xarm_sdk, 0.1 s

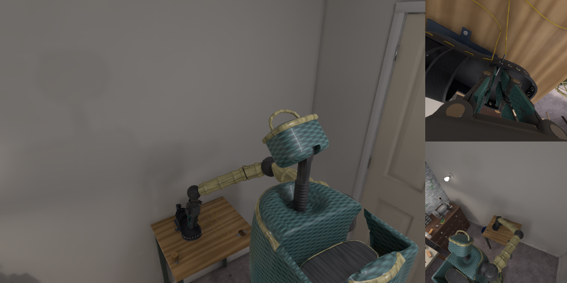R 759 168 103, -4 16 -99, -97 -26 0, 12. Camera -470 522 1313, 82 -35 -45, -42 -91 -5
arm.set_servo_cartesian([759.3, 167.8, 102.9, -180.0, 9.6, -74.9])
arm.set_gripper_position(91)

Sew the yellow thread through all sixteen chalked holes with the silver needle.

arm.set_servo_cartesian([759.6, 167.6, 96.7, -179.8, 9.6, -74.8])
